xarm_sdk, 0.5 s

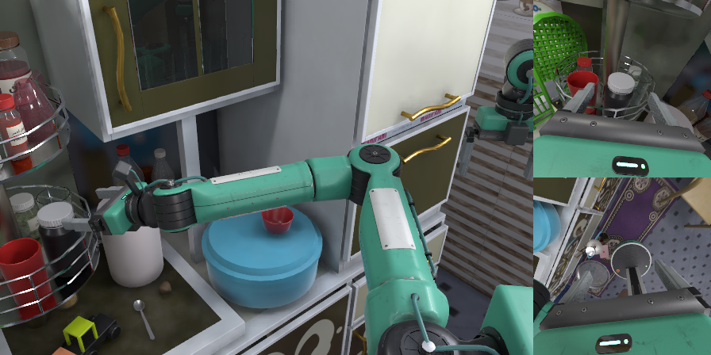R 497 34 427, 0 0 -100, 0 -100 0, 110. L 392 817 351, 23 94 -25, 97 -23 3, 94. Camera -328 385 898, 84 9 -53, 11 -99 0
right.set_servo_cartesian([496.9, 34.1, 427.3, -179.9, -0.2, 0.0])
right.set_gripper_position(850)
left.set_servo_cartesian([392.4, 817.4, 350.7, 173.8, -75.5, 82.7])
left.set_gripper_position(726)

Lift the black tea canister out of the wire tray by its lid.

right.set_servo_cartesian([495.5, 33.6, 427.5, -180.0, -0.1, 0.0])
left.set_servo_cartesian([399.2, 820.9, 344.1, 178.6, -77.9, 78.1])
